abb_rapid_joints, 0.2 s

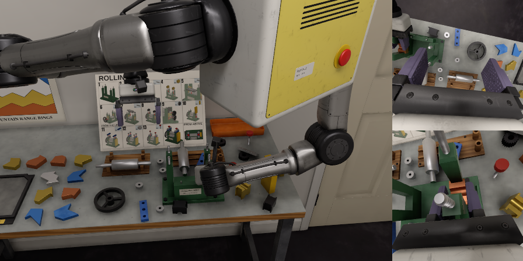R joints -14 -1 -63 87 -70 -90 -80, 219 11 100, 71 -44 -55, -52 -85 0, 29. L joints 74 41 -103 122 89 -94 53, 316 186 310, -40 24 -88, 50 87 0, 94. Torso joints 703. Base. Camera -422 521 830, 66 -48 -57, -59 -81 -1
T_ROB_R: MoveAbsJ [-14.1,-0.9,-62.6,86.9,-69.6,-89.7,-80.1], vmax, fine, tool0;
T_ROB_R: g_MoveTo 28.6;
T_ROB_L: MoveAbsJ [73.8,40.7,-103.1,121.5,89.1,-93.6,53.1], vmax, fine, tool0;
T_ROB_L: g_MoveTo 94.0;
Set_torso [702.6];
Set_base [0.0,0.0,0.0];

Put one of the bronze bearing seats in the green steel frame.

T_ROB_R: MoveAbsJ [-13.8,-1.2,-62.4,84.4,-69.3,-88.8,-78.3], vmax, fine, tool0;
T_ROB_R: g_MoveTo 0.0;
Set_base [0.0,-0.2,0.0];
